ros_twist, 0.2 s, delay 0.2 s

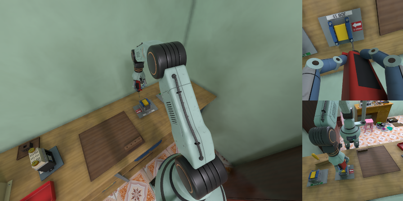R 598 -117 252, 5 5 -100, 72 69 7, 35, tips 0 -20 144, 29 8 145, -22 17 145. Base. Camera 34 164 768, 55 -39 -73, -58 -82 0

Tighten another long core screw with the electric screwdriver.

twist: {linear: {x: 0.002, y: 0.000, z: -0.035}, angular: {x: 0.00, y: 0.00, z: 0.00}}
gripper: {position: 0.020}
thumb: {thumb_x: 0.000, thumb_y: 0.000, thumb_z: 0.000}
index: {index_x: 0.000, index_y: 0.000, index_z: 0.000}
middle: {middle_x: 0.000, middle_y: 0.000, middle_z: 0.000}
cmd_vel: {linear: {x: 0.000, y: 0.000}, angular: {z: 0.00}}
